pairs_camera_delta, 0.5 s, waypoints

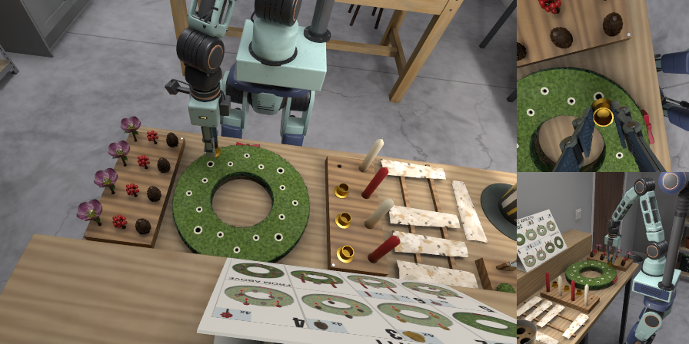R -123 -72 791, -6 55 84, 8 -83 55, 29. Base. Camera 716, 7 -55 -83

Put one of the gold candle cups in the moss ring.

position x=-7 y=+2 z=+2 rotation rx=-0.1 ry=-0.4 rz=+0.2 grip=-6
